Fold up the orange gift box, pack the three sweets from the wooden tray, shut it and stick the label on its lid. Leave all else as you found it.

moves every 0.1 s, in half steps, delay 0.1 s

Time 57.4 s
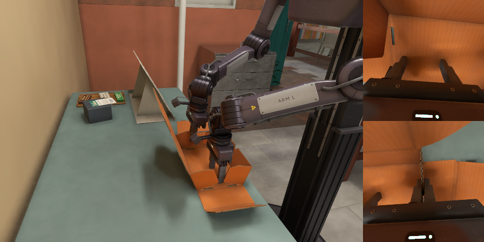C527 R516624452489599498477499597004e582541512 L536633413500600500478500598071e600536375

hold
hold
R508508496500498497500
hold
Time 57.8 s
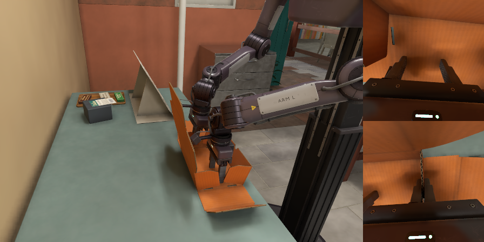C527 R518627452489599498477499597004e583541513 L536633413500600500478500598071e600536375

hold
L505480496
L507438497500498500500
L504410501502504501500
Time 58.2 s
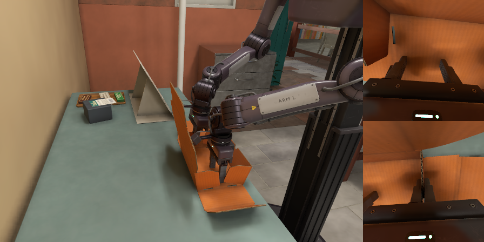C527 R518627452489599498477500597004e583541513 L536632412501600500477500597071e601536374

R507504500501498498507 L507412497502512501513e514502500
L507434493499522502500e502498497
L505460489499530502500
R504504501500500500500 L506476487500534500500
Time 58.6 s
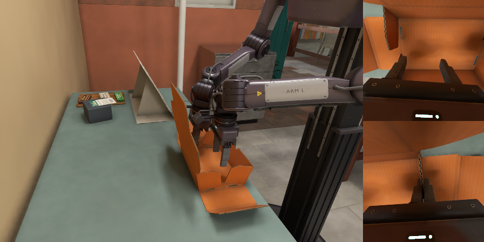C527 R518627452490599498476500597003e583541512 L537614412499600500487499599071e606537373

L505482486500536500500
L505488489502536501500
L507490490503536500500
L506492487500536500500
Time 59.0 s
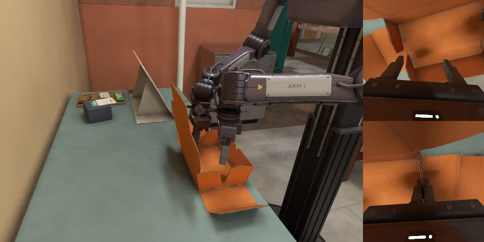C527 R518627452489599497476500597003e583541513 L538610409499600501514499599084e605536369

L504492488502536501500
L505494489502536501500
L505494489502536501500
L504496488500534500500
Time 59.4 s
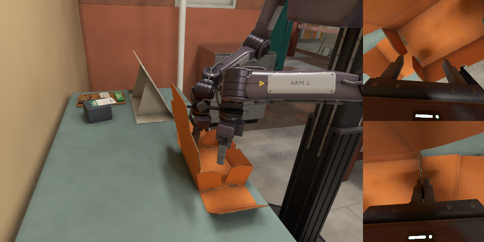C527 R518627452489599497476500597003e583541513 L539609406499600503542498591084e604534365

L504498488500534500500
L502498487502536501500
L501498488502536501500
L502500487502534501500
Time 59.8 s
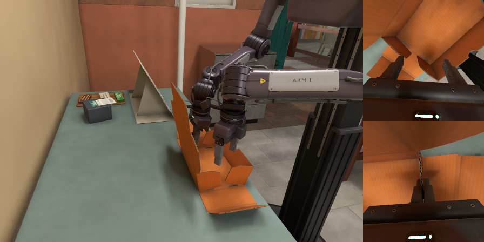C527 R518627452489599497476500597003e583541513 L539608404499600504565498576084e603532361

L501502488502534501500
L499502487502536501500
L499504487500536500500
L499504487500536500500
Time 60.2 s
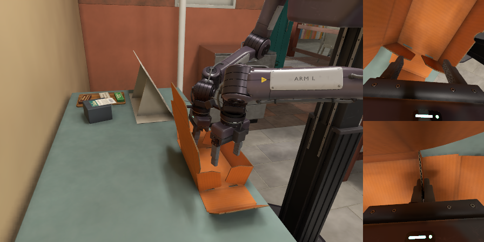C527 R518627452489599497476500597003e583541513 L539608400500600505583498555084e602529357

L498504486500534503500
R504504501 L499508487500534503500
L498512489502532501500
L499520492502520501500
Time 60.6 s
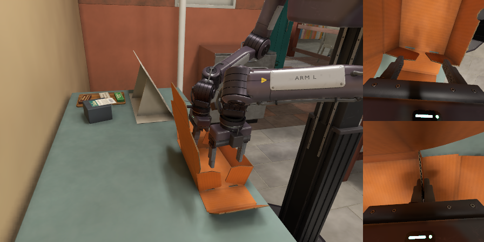C527 R518627452489599497476500597003e583541513 L539610398500600505595498530084e601527354

R504504501501498498519 L502526497500508500497
L503520500
R504498501 L502514501
R509464501 L502516501
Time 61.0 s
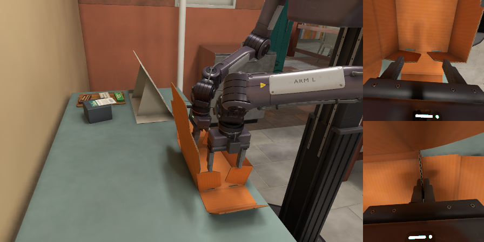C527 R518627452489599498476500597003e583540513 L538613396501600506598498521083e600527354

R508428503499500502534 L503518500500498500500
R507420515498502506500 L506520499500498500497
R505428531498502513500e532496545 L506522499
R501456547497502522500e518480584 L506522499500500497497
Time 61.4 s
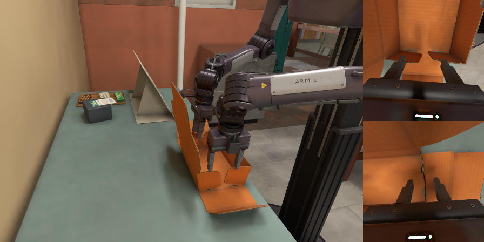C527 R520615453487599497476500597048e589541515 L537614397498600505598500521076e600527354

R499484560495502528500e504462616 L506524499498500499500
R497494566492500531500 L506524499500500497497
R496496571491500530500
R493498579493502527500 L507522497500498497497
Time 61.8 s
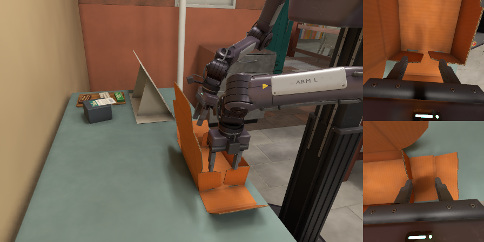C527 R520608466467594493477499597048e590533538 L537614397498600505598501521067e600527354

R487500584494502523500
R481502585497500515500 L507520497502500497497
R476506586500500507500e497454545
R474508587 L507518497500498497497
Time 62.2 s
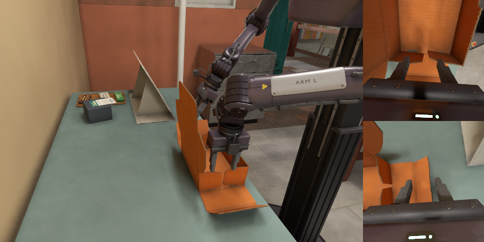C527 R517609484452587489478500598048e591520555 L537615397497600505598502521059e600527354

R476508579
R486506547500500500500 L507516497501500496497
R497502515
L505514496501500498500
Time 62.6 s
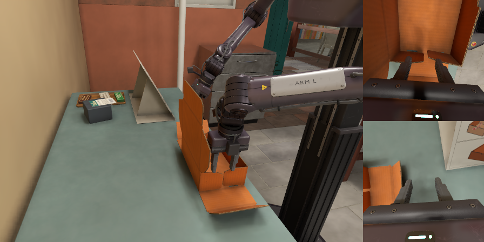C527 R512610500451587489478500598048e590513561 L537615397498600505598501521051e600527354

hold
hold
hold
L505514496500500497497
R499518494
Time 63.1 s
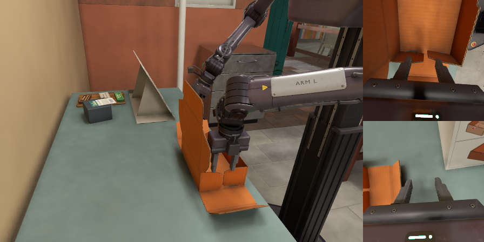C527 R513610500451587489478500598048e590513561 L537615397498600505598501521051e601527354

R497552488500498500500
R494570484500496500500
R495566487
R499550477
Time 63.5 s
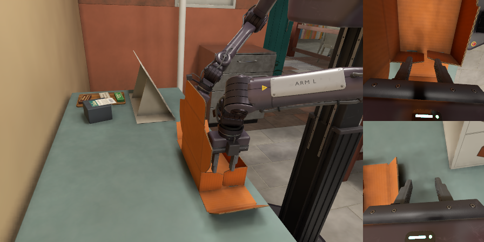C527 R511620499452587488477500597048e590519556 L537616397498600505598501521047e601527354

R501532457
R501516440
R504504429
R506490436
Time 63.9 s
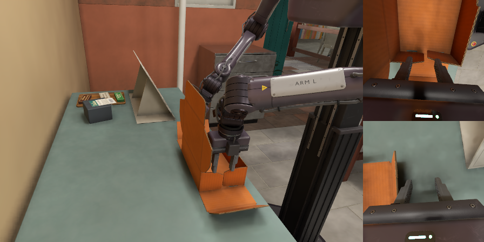C527 R511629490452587488477500597048e589527547 L537616397498600505598501521047e601527354

R507476456e493504493
R505466472
R505464476
R506462470
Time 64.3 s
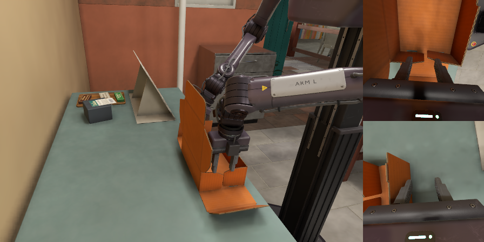C527 R512624480452587489477500597047e588528545 L537616397498600505598501521047e601527354

R510458463
R512462452 L507512497
R514468446
R515476442
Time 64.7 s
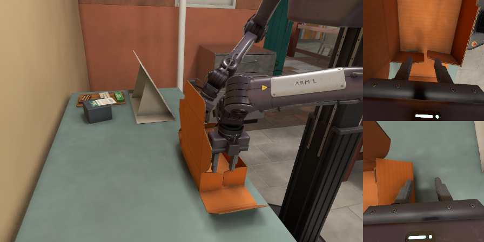C527 R514616473452587489477500597047e589529545 L537616397497600505598501521047e601527354

R515484442
R513490443
R513496443
R513506448
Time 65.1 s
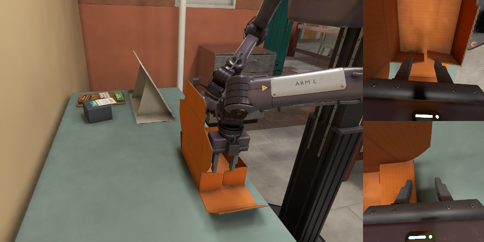C527 R517611461452587488477500597048e587532539 L537616397498600505598501521047e601527354

R511518454
R512528459500498500487
R510530468
R507530480500500500466
